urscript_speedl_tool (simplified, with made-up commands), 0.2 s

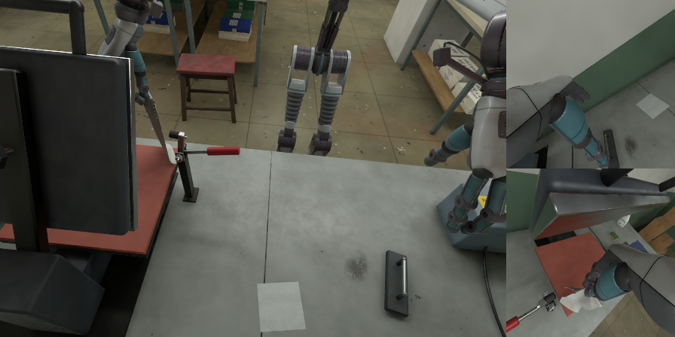R -257 429 568, 24 97 2, -86 22 -45, 0, tips 21 51 154, 33 64 155, 7 62 155. L 371 388 280, 0 100 0, 8 0 100, 119, tips 22 14 152, 30 -130 154, 6 -130 154. Camera 1574, 4 78 63, 100 -6 0

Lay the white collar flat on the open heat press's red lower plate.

right: speedl(in_tool([-0.004, 0.149, 0.067, -0.25, 0.00, 0.01]), a=5)
right: rq_move(255)
right: set_thumb([0.000, 0.000, 0.000])
right: set_index([0.000, 0.000, 0.000])
right: set_middle([0.000, 0.000, 0.000])
left: speedl(in_tool([-0.002, 0.000, 0.000, 0.00, 0.00, 0.00]), a=5)
left: rq_move(0)
left: set_thumb([0.000, 0.000, 0.000])
left: set_index([0.000, 0.000, 0.000])
left: set_middle([0.000, 0.000, 0.000])
